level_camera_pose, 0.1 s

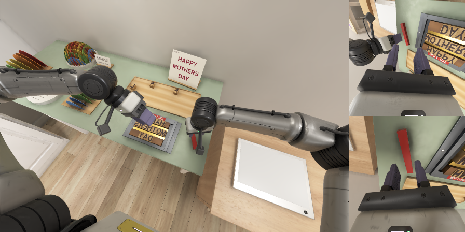R 93 488 180, 0 100 0, -100 0 -10, 35. L -95 362 179, 61 75 -27, -65 66 37, 36. Camera 562, 0 88 47, 100 0 0
R523622295500600500400500490035 L476590295561575473435566537036

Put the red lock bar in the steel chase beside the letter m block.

L476590295566571475434571525036
